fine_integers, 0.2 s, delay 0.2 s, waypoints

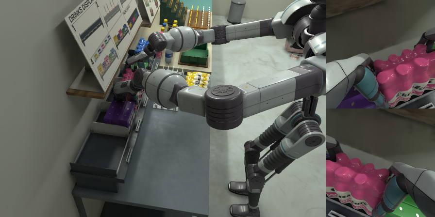R 864 -87 225, 1 27 -96, 100 -1 1, 64, tips 18 0 154, 20 114 155, 8 56 78. L 866 100 224, 2 -27 -96, -100 -1 -2, 63, tips 15 -1 155, 21 -111 157, 8 -55 79. Base. Camera 562 1095 1089, 8 -74 -67, -99 -15 5
86411,-8675,22515,-20870,-20713,-2907,6414,1761,24,15391,2045,11387,15474,846,5571,7842,86564,9964,22444,20909,-20719,3136,6254,1457,-53,15459,2100,-11147,15709,849,-5546,7905,0,0,0

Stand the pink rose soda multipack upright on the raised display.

86228,-8525,22762,-20770,-20732,-2868,4900,1995,3722,15294,2503,7494,15272,843,5569,7832,86429,9747,22588,20861,-20749,2998,4738,1874,-3365,15563,2362,-8055,15724,852,-5473,7965,19,5,3
